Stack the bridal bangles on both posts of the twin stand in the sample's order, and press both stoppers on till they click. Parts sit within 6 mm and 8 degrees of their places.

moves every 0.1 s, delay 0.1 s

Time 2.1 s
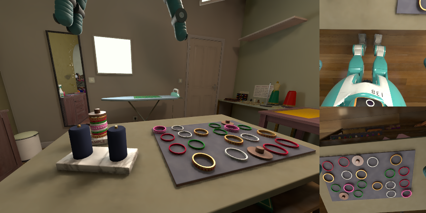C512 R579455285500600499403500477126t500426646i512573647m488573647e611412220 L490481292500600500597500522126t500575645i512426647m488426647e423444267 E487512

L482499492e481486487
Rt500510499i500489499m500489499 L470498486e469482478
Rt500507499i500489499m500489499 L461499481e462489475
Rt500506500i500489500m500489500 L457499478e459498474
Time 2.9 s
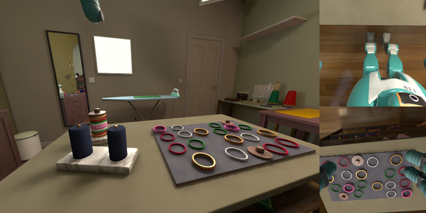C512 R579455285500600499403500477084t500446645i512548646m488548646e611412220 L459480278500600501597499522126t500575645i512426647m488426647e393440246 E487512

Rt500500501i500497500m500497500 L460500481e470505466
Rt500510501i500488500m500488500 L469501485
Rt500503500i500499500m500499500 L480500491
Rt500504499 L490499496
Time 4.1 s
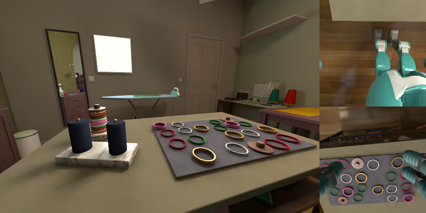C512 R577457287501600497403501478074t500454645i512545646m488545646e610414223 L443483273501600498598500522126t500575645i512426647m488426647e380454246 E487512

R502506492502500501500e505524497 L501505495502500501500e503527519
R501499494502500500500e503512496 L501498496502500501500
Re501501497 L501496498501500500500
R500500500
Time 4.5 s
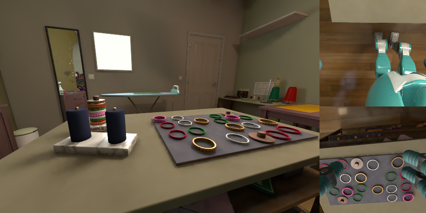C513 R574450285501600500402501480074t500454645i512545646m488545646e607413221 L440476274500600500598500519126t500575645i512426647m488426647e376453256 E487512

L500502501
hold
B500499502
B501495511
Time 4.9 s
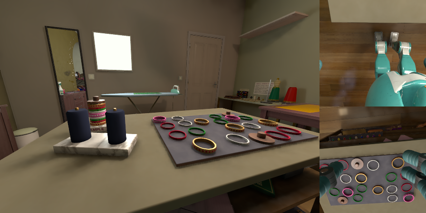C512 R579452285501600499402501478074t500454645i512545646m488545646e612414222 L445477273500600500598500521126t500575645i512426647m488426647e382454253 E487512

B503488524
B506480538
B507474549
B509470558
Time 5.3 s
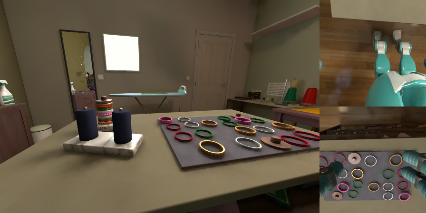C512 R579452290501600499403501474074t500454645i512545646m488545646e615414228 L445477272500600500597500525126t500575645i512426647m488426647e383454250 E487512

B510468563
B510467566
B509468565
B509470560
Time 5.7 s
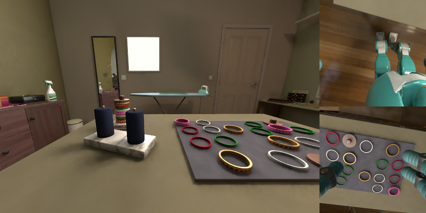C512 R580446289501600499404501473074t500454645i512545646m488545646e616408228 L446471269500600500596500526126t500575645i512426647m488426647e384448246 E487512

B508474552
B506479541
B504486529
B502493515
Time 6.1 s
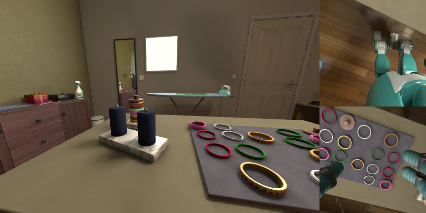C512 R578451286501600499403501477074t500454645i512545646m488545646e611413223 L444476271500600500597500522126t500575645i512426647m488426647e380453250 E487512

hold
hold
hold
hold
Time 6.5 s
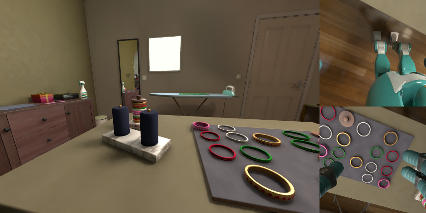C512 R578451284501600499402501479074t500454645i512545646m488545646e611413220 L444476272500600500598500520126t500575645i512426647m488426647e380453252 E487512

hold
E490504
E466513
E438523
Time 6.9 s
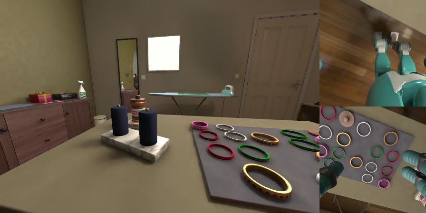C512 R577452285501600499403501477074t500454645i512545646m488545646e612414223 L443477271500600500597500522126t500575645i512426647m488426647e380454250 E485513

E422530
E427528
E451519
hold
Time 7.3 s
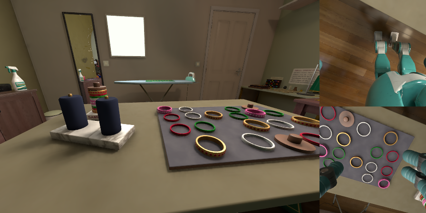C518 R561444301501600500413501451074t500454645i512545646m488545646e611406250 L436470251500600500588500548126t500575645i512426647m488426647e381446214 E468519

hold
hold
hold
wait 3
R501502501
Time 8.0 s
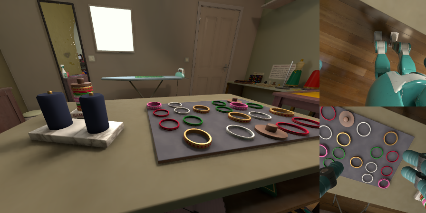C520 R548450308501600500417501444074t500454645i512545646m488545646e602412262 L428475247500600500583500556126t500575645i512426647m488426647e376452205 E466520

R503508505499501499500e503504506
R504515509499502499500e506508513
R506523513498502499500e509512518
R507531516498502498500e510516523
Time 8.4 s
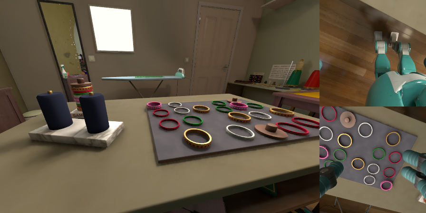C520 R549456312502600498416501445074t500454645i512545646m488545646e605415267 L428475247500600500583500556126t500575645i512426647m488426647e376452205 E466520

R506539517498502497500e510521529
R503545518498501497500e510525533
R500549517498500497500e509529536
R496554514499499497500e506533538
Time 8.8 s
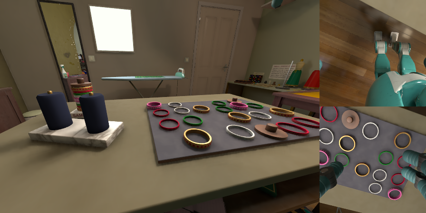C520 R551475319507600494416503446074t500454645i512545646m488545646e609425281 L428475247500600500583500556126t500575645i512426647m488426647e376452205 E466520

R490558510499497497500e503536539
R484558506500495498500e499539540
R479556501501494499500e495539538
R475553496501493501500e491539535
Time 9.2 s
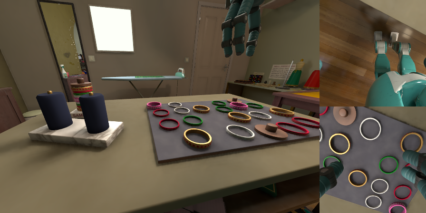C520 R544500322510599495420505441074t500454645i512545646m488545646e608442298 L428475247500600500583500556126t500575645i512426647m488426647e376452205 E466520

R473549491501492502500e488539532
R471543488502491503500e485537529
R470537485502491504500e484532525
R472531483501492504500e483529522
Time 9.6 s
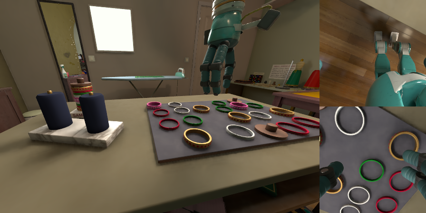C520 R531519317507600498428504431074t500454645i512545646m488545646e602458311 L428475247500600500583500556126t500575645i512426647m488426647e376452205 E466520

R475525483501493504500e485524517
R479519485501494504500
R485512488501496504500
R491508492500497503500
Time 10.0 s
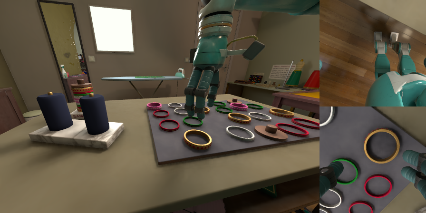C520 R524526312501600500434501425074t500454645i512545646m488545646e598466319 L430474249500600500583500556126t500575645i512426647m488426647e378450207 E466520

R496503497
hold
hold
R500501499
R500510498
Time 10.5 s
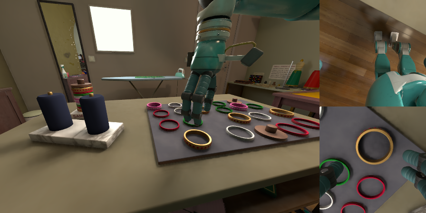C520 R521529309500600500435500424074t500454645i512545646m488545646e596469317 L428476247500600500583500556126t500575645i512426647m488426647e376452204 E466520

R500520497
R501524498
R501523499
R500522500
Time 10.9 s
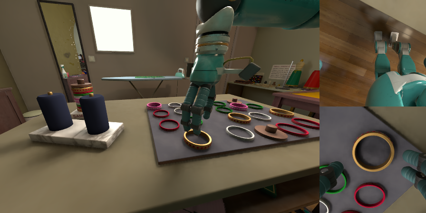C520 R521537308500600500435500424074t500454645i512545646m488545646e596474317 L428476247500600500583500556126t500575645i512426647m488426647e376452205 E466520

R500521500
R500516500
R500511500
hold
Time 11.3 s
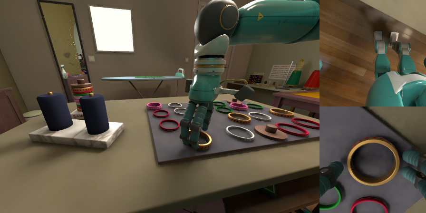C520 R521545308500600500435500424074t500454645i512545646m488545646e595478317 L428476247500600500583500556126t500575645i512426647m488426647e376452204 E466520

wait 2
R500500500
hold
R500502500
R500503500
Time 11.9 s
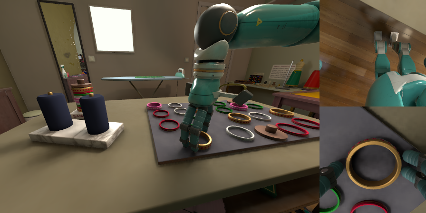C520 R521546308500600500435500424074t500454645i512545646m488545646e595479317 L428476247500600500583500556126t500575645i512426647m488426647e376452204 E466520

hold
hold
Rt500505500i500495500m500495500
hold
hold
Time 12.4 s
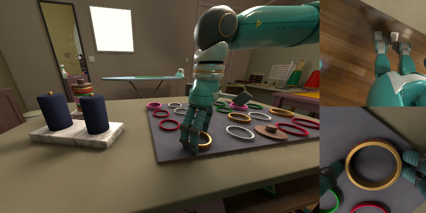C520 R521546308499600500435500424070t500456645i512543646m488543646e595479317 L428476247500600500583500556126t500575645i512426647m488426647e376452205 E466520

Rt500505500i500495500m500495500
Rt500505500i500495500m500495500
Ri500495500
Rt500499500i500495500m500500501
Rt500503500i500498500m500498500
R500502501t500505500i500497500m500496500
Rm500497500
R499497501
R496489501m500496500
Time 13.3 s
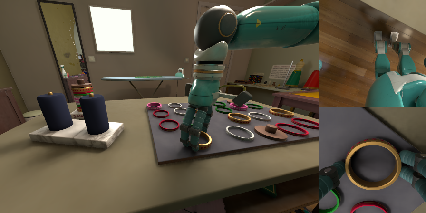C520 R521546308500600500435500424065t500458646i512540647m488541647e595479318 L428476247500600500583500556126t500575645i512426647m488426647e376453205 E466520

R487478501i500496500
R475470502
R464467504
R458468506e454504522
